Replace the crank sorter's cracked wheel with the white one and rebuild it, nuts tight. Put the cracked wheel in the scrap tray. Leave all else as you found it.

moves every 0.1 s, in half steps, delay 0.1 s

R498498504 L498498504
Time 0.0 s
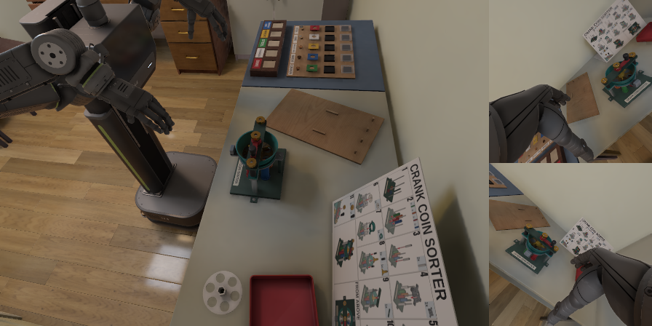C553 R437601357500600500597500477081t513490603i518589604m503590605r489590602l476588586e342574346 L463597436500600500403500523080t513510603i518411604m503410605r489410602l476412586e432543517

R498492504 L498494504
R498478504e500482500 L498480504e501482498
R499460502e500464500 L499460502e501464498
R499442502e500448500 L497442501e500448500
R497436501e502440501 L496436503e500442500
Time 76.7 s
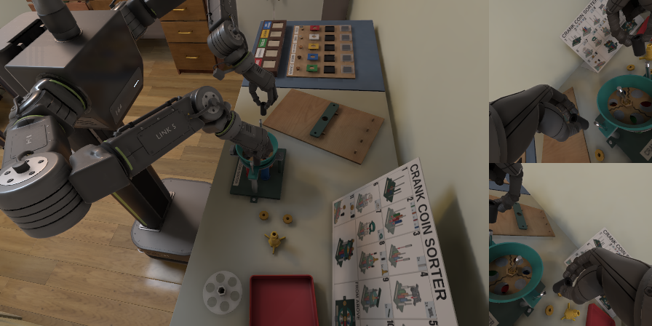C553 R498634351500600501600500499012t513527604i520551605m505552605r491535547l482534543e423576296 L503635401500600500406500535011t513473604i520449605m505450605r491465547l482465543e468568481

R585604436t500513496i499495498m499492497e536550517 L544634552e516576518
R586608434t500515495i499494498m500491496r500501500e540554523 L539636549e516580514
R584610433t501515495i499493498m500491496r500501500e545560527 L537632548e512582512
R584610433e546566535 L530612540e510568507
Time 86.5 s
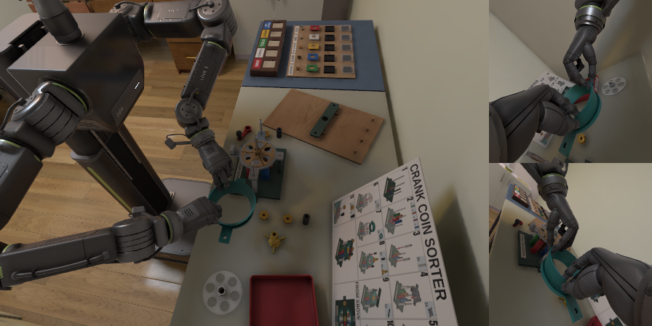C553 R465652318527594521574466557000t512532604i520543605m501543605r491536547l482535543e368598281 L470652340518594472450534580000t513468604i522458605m504456605r492464547l482465542e472594439

R490612475t501523490m503488493 L489614477e477652492
R492598483 L491602487e472636498
R495580491e538510498 L494584493e471612506
R497556496m501489494e527514499 L496558500e476582509
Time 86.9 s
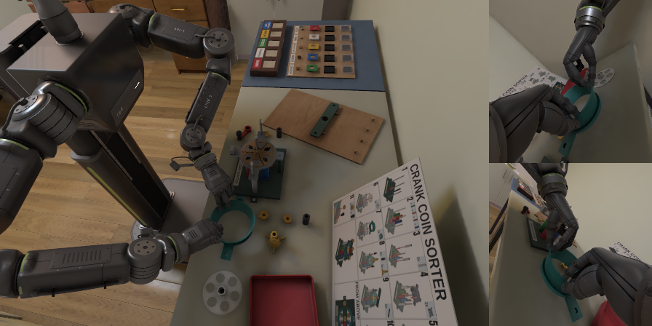C553 R464669314527594521574466557000t512532604i520543605m504543605r491536547l482535543e374598280 L469669336518594472450534580000t513468604i522458605m504456605r492464547l482465542e469615438

R497536501e515516500 L496538503i493515493e481558507
R497518501 L496520503
Rm502488493 L498510504
hold
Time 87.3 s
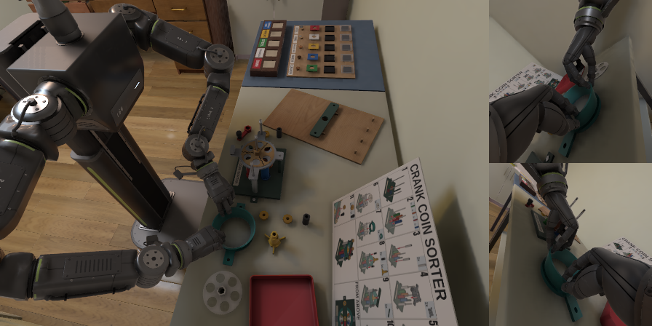C553 R464675314527594521574466558000t512532604i520543605m502543605r491536547l482535543e376599280 L468675336518594471450534580000t513467604i521457606m504456605r492464547l482465542e466622439

R499502502
Rt500522489i497490495m498490494
hold
hold
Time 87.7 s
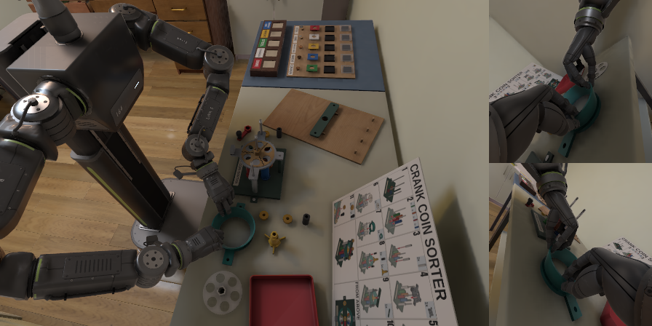C553 R464675314527594520574466557000t513533604i520543605m504544605r491536547l482535543e376600280 L468675336518594471450534580000t512467604i521458606m504456605r492464547l482465542e466623439

Rt500521490m502487493
Rt500517493i498493497m503489494 Lt502482493i495512495m500507496
R500500500t500506498i499498499m501497498 Lt500494498i498504499m500502499
Rt500499500i500501500m499501500 L501502503t500501500i502500500m500499500
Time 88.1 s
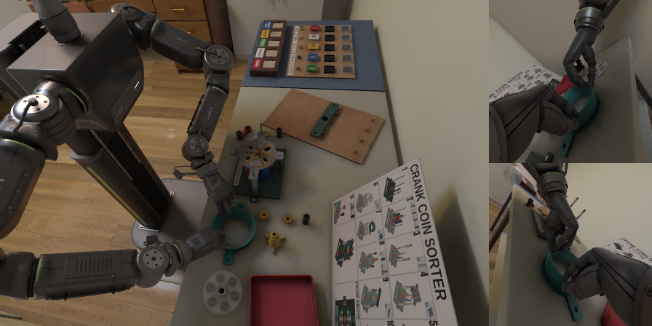C553 R464675314527594520574466557000t512533604i519544605m502544605r491536547l482535543e376600280 L468675336518594471451534580000t512467604i517457606m504455605r492464547l482465542e466623439

Rt500499500i501501500m499501500 Lt501502500i503499500
R499496502t500498500i501502500m499502500 Lt501502500i502497500m500499500
R497486501t500498500i500502500m499502500 L498490504t500502500i501497500m500498500
R498472504t500494500i500507500m500506500r500500501l500500501 L498476504t500505500i501491500m500494500r500501501l500500501
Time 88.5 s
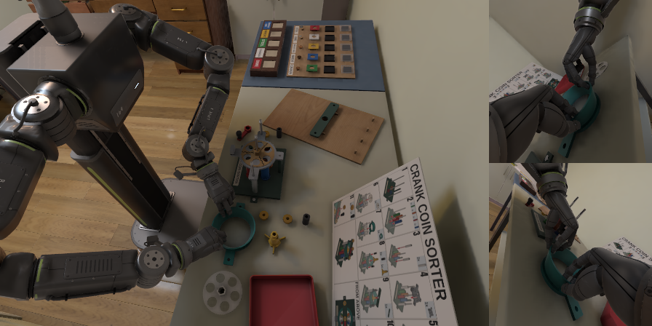C553 R464675314527594520575466557004t512530604i520546605m501547606r491536547l482535543e376600280 L468675336518594471450534580003t513471605i521456606m504454605r492464547l482465542e466623439

R499446506t501489500i500512500m502512500r500498505l500499503 L499454511t500511500i501484499m500489500r500502503l501502502
R502426514t501485501i500517501m501516500r500499504 L502438519t500515500i500482499m501484500r500501505l500501503
R509424524501502503500t501485501i500516501m503516500r501498503l501499504 L507434536501496503500t500516500i499482499m501482500l500502503e523456531
R515430538503504508500t500490500r500500504l501499503 L512434554503490504500t500512500i499487500m501487500r500500502l500501504e525454540
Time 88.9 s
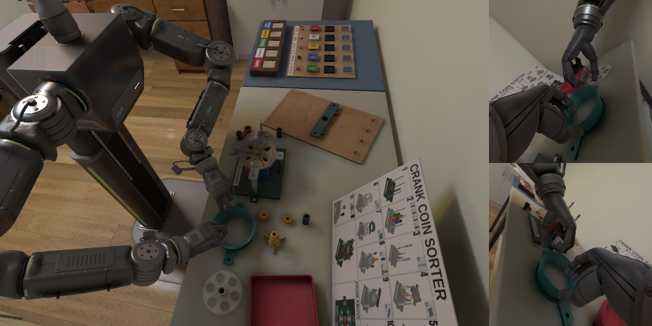C553 R464666315527594520575466557036t512515605i520563606m502564606r492534551l482534546e372598280 L469667338518594471450534580036t512485605i521437605m504437605r492466551l482467545e469618441

R529432560505508513500m503505500r500500504l501499503 L516434580506484507500r500500502e527452561
R541426583507510519500 L521430601507482508500l500500503e526446576
R550418601508514521500l500500501 L524424615507480510500r500500502e524442591
R554414611507514523500r500500501l500500501 L526424623507478510500e519438597
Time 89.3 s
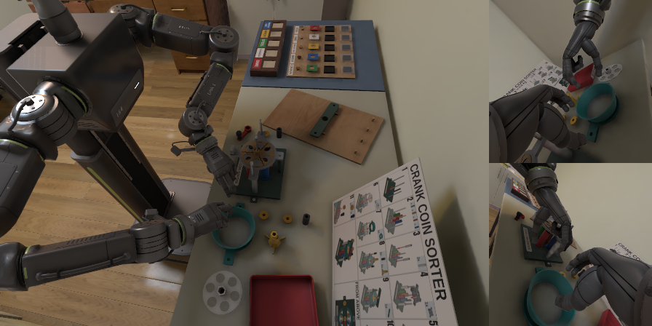C553 R470655326519596522580471553045t512510604i520568606m505568606r492534555l482533550e377597280 L472657351517595476442530576050t512492605i520430605m505430605r492466553l482467549e473610452

R556416612507516523500 L527426627508478511500r500500502
R552420606505516522500 L528430630509478509500
R543432588505514518500 L529438633509476509500
R533446571505510513500 L528444634508476511500e487446613
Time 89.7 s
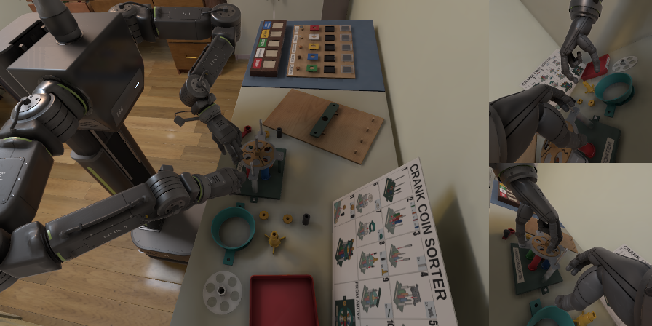C553 R478643342509597524587480546045t512510604i520568606m505568606r492534555l482533550e392593281 L477646371515597481432524569050t512492605i520430605m505430605r492466555l482467550e474602469

R527462557506508511500 L529448637508476511500e477450615
R524474553506506511500 L529448637510476511500e470452616
R532476568505508513500 L529448637510476511500e459454616
R542476586505510518500 L530450640510476511500e449456618
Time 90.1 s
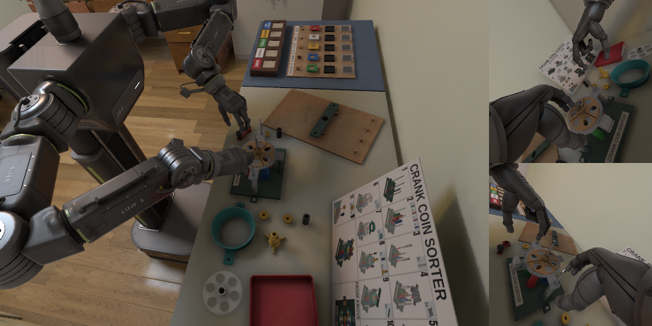C553 R482638351504596527589485542045t512510604i520568606m505568606r492534555l482533550e402590283 L481638392511599487422517561050t512492605i520430605m505430605r492466555l482467550e470594488

R546476595506512520500 L530450640508476511500
R545478592506512520500 L530450640508476511500
R541482588505512518500 L530448638508476511500
R536492579506510516500 L529448637510476511500
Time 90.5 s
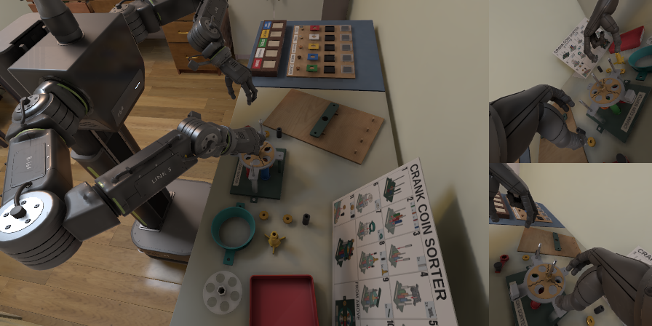C553 R490634365495595529593494536045t512510604i520568606m505568606r492534555l482533550e417587290 L486630414507599493415510551050t512492605i520430605m505430605r492466555l482467550e460589505

R528514562506508511500 L529450637510476511500
R521538545503506508500e550510534 L530450633509476509500
R513562528502504505500e534520522 L526456618507478508500
R507574519e528528520 L520462598506482507500
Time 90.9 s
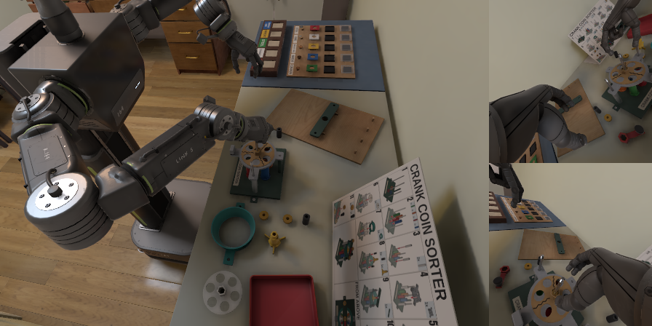C553 R494638374490594531595499533045t512510604i520568606m505568606r492534555l482533550e426587296 L491623435503600498408504540050t512492605i520430605m505430605r492466555l482467550e448587518

R504566511e518524513 L514474569506488505500
R502546505e510518507 L508482544505492504500
R499526502
L500494509
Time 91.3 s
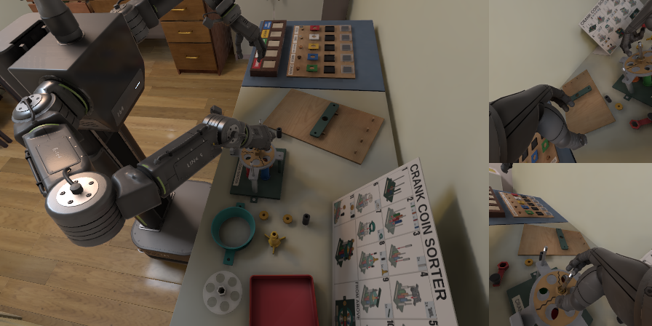C553 R494647375490594532595500532045t512510604i520568606m505568606r492534555l482533550e428591298 L493619444500600500406500535050t512492605i520430605m505430605r492466555l482467550e443587522

hold
hold
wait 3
L497500496e503494499
Le504494497
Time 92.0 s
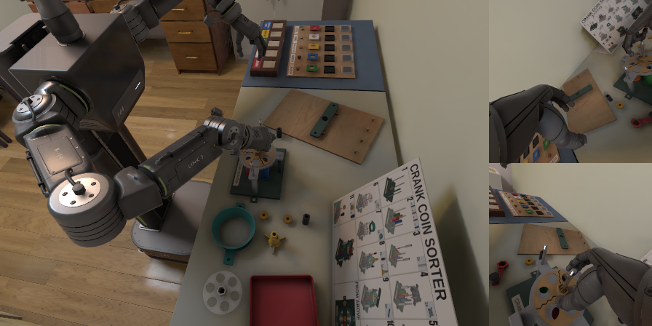C553 R494648375490594532595500532045t512510604i520568606m505568606r492534555l482533550e428591298 L493619444500600500406500535050t512492605i520430605m505430605r492466555l482467550e443587522

hold
hold
hold
R498508499502498501500t500503500i500497500m500497500
R498520499t500509500i500491500m500491500
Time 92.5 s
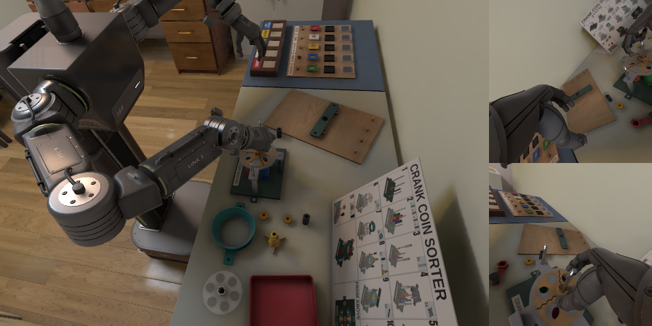C553 R494648375489594532595500532044t512511604i520567606m505568606r492534555l482533550e428591298 L493619444500600500406500535050t512492605i520430605m505430605r492466555l482467550e444586522

R498532499501498503500t500512500i500487500m500487500
R498538499501498503500t500511500i500487500m500487500
R498534499t500509500i500492499m500494499
R498524499t500504500m500496499
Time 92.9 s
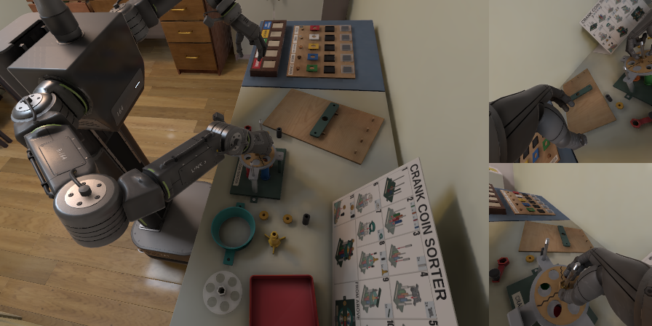C553 R494653375488594532594501534017t512524605i520552606m505554605r492534555l482533550e429593299 L493619444500600500406500535050t512492605i520430605m505430605r492466555l482467550e444586522

Rt500503500m500499500
Rt501506498i499496499m500495499r500500499l500500499
Rt502515495i499491498m499492497r500500497l500500498
Rt502521492i498488496m499489495l501500498
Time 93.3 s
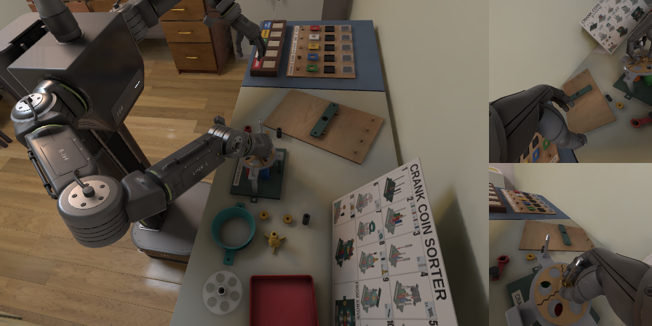C553 R495654375488594533594501534015t513525604i520551605m505554605r492534554l482533549e429594299 L493619444500600500406500535050t512492605i520430605m505430605r492466555l482467550e444586522

Rm499489495r500500498l501501498
Rt502521492m500488495r500500498l501501498
Rr500500498
Rt502520493i498491497r500500498l500500498
Rt502519493r500500498l500500498
R496502498t502517494i498492498m499489496r500500498
R496488498t502516495i498493498m499490497r500500498l500500498
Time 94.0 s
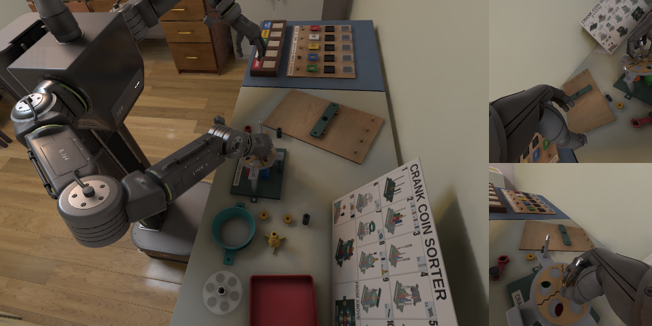C553 R495654375488594533594501534013t512525604i520549605m506553605r492534550l482533545e429594299 L493619444500600500406500535050t512492605i520430605m505430605r492466555l482467550e444586522

R496468498t502514496m499491497r500501498
R498436499t502512496i499494498m499492496l500501499
R498408499t500505498i500497499m499494497l500501499
R498388499t500503499i500499499m500496498r500501499
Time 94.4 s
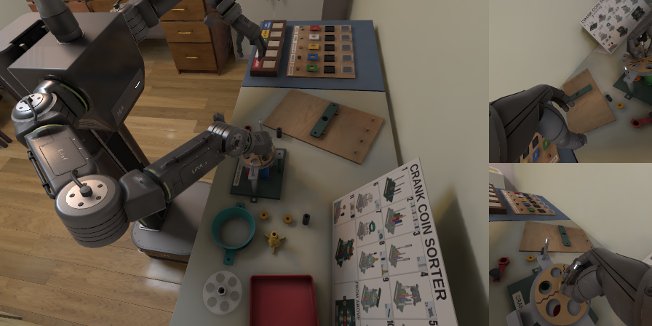C553 R495649375488594532594501534008t514528604i520547604m505552605r492535548l482534544e428591298 L493619444500600500406500535050t512492605i520430605m505430605r492466555l482467550e444586522

R497384496t499502499m500498499
R498398486500504500500t499504499m500497499r500501500e484454492
R499422469500508500500t500506498i499499500m500496499
R503460437500518500500t500510497i499497499m500495498
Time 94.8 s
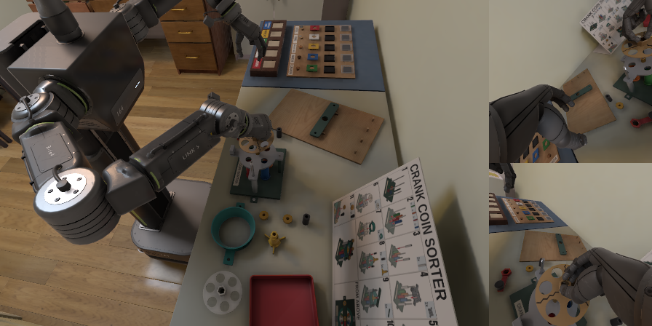C553 R495632374488594532595501533009t513528604i520546604m505551605r492536547l482534543e426584297 L493619444500600500406500535050t512492605i520430605m505430605r492466555l482467550e444586522

R506494406500526500500
R509520376500536500500t500509497i500497499l500501500
R510532361500540500500t501508497
R510536361500540500500t501507498i500498500r499501499e436520461
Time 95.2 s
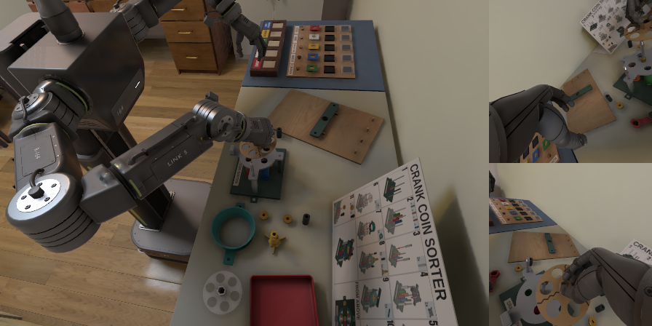C553 R496631360493594534598501519008t513528604i519546604m505551605r492536548l482535543e417586291 L493619444500600500406500535050t512492605i520430605m505430605r492466555l482467550e444586522

R510538370500536500500i500499500m500496499e446516470
R508534393498530499500t500506499
R505530414498524499500t500504499i499500500m499497499
R506534417498526499500t500502499i500501500m499498499r500499501l501499501
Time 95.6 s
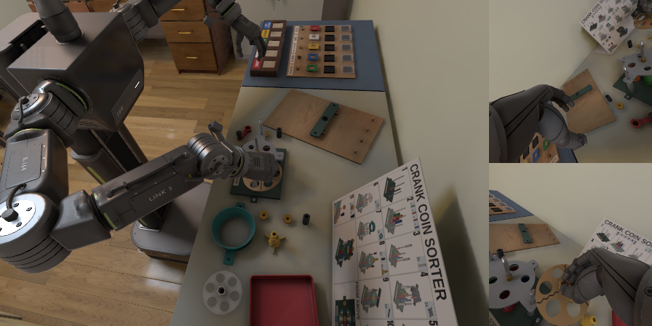C553 R498637341499594535600501500008t514528604i520545604m506551605r491537547l481535543e410588286 L493619444500600500406500535050t512492605i520430605m505430605r492466555l482467550e444586522

R506544403500530500500t499501499i500502500m500499499r500499502
R508556384500536500500t499500500m500499500r500499503l501499502
R509564372500538500500t500502500i500500501m500498500l500499502
R510566366498540499500t500504499i500499500m500497499e483520494
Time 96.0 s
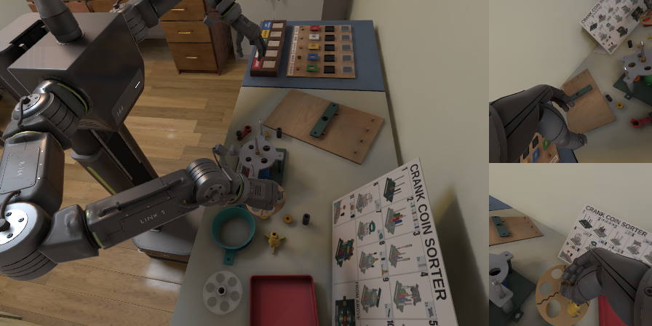C553 R500644325505594535599501484010t513527604i519547604m505551605r491535549l482534545e405592284 L493619444500600500406500535050t512492605i520430605m505430605r492466555l482467550e444586522

R511568364498540499500t501506499i500498500m500497499e489518495
R511568364497542501500t500505499e496516500
R511568364497542501500t500503499e504518502
R511568364497542501500
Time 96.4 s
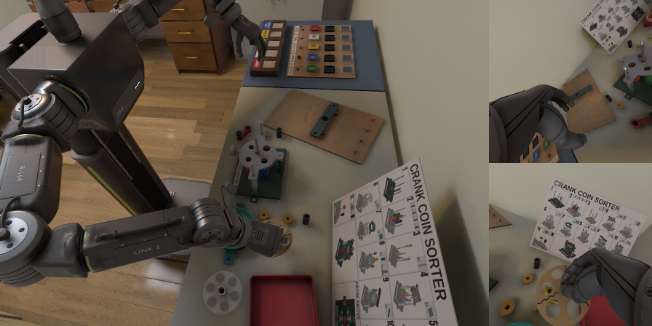C553 R502654304512594533593501463008t513528604i519545605m505551605r491535550l482534546e403594284 L493619444500600500406500535050t512492605i520430605m505430605r492466555l482467550e444586522

R510566366498540499500t500502499i500501500
R508560380498536499500t500501500m500498499r500499501l501500501
R508550398498532499500m500499500
R506540426498524499500t500501500r500499502l501500501
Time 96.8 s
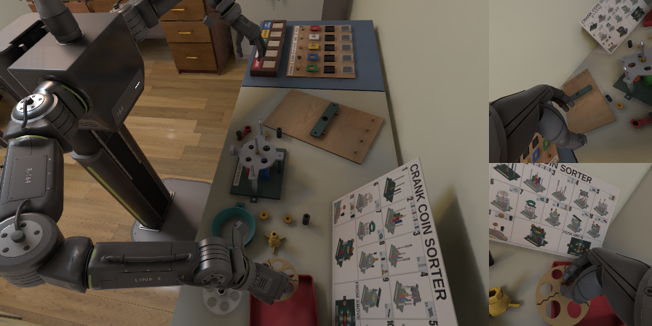C553 R504665283518594529583501445009t513527604i519546605m505550605r491535551l482534546e405598285 L493619444500600500406500535050t512492605i520430605m505430605r492466555l482467550e444586522

R505532447498518499500l500500501
R503536461498512499500r500500502l500500502
R503542470498510499500
R501544478
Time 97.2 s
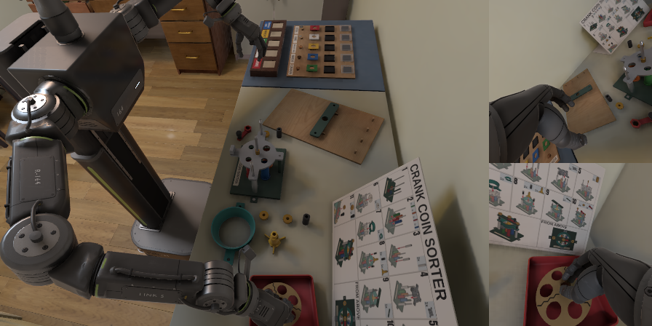C553 R505671274521594527577501437009t513527604i519546605m505551605r491534553l482533548e408601286 L493619444500600500406500535050t512492605i520430605m505430605r492466555l482467550e444586522

R500540487r500500501
R500532496t500501500
R498524499t499500500
R497518501t499500500
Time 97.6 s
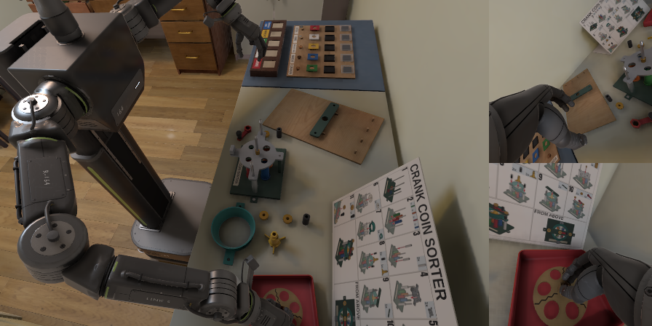C553 R505676272522594526576500435009t514527604i519546605m505550605r491534554l482533548e410604287 L493619444500600500406500535050t512492605i520430605m505430605r492466555l482467550e444586522

R499518502
Ri500501501
hold
hold
